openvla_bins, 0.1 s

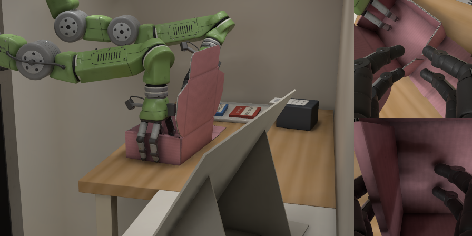R -54 90 1423, 0 97 23, 40 -21 89, 58, tips 19 -38 147, 18 36 145, -18 36 146, -18 -38 146. L 44 -79 1611, -37 85 -38, -32 27 91, 23, tips 19 20 147, 18 -19 147, -18 -20 147, -18 19 147. Base. Camera 464, 0 -97 -25

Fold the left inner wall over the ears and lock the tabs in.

128 128 128 128 128 128 121 128 128 128 128 128 128 128 128 128 128 128 128 133 128 139 135 157 117 34 128 130 129 128 123 130 128 123 130 128 133 130 128 128 128
